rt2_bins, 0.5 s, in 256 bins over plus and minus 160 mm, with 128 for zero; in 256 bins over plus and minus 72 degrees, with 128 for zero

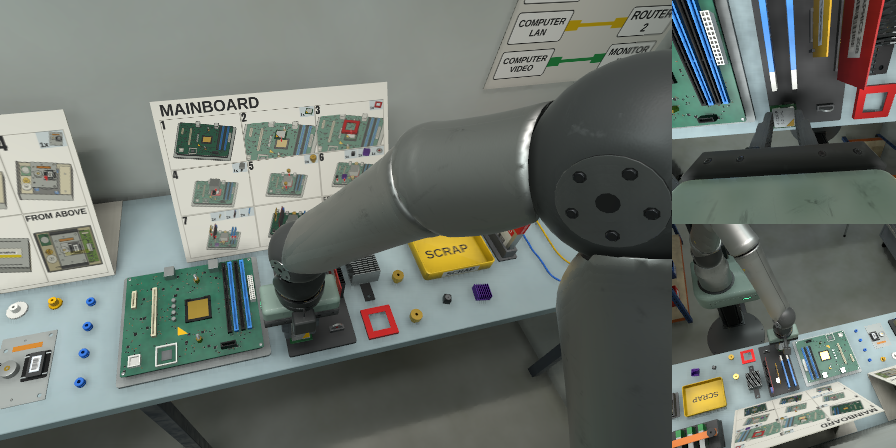R 416 208 38, 0 1 -100, -1 -100 -1, 30. Base. Camera 135 258 668, 60 -20 -78, -24 -97 6

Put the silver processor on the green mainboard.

0 142 154 143 128 128 95 203 128 128 128
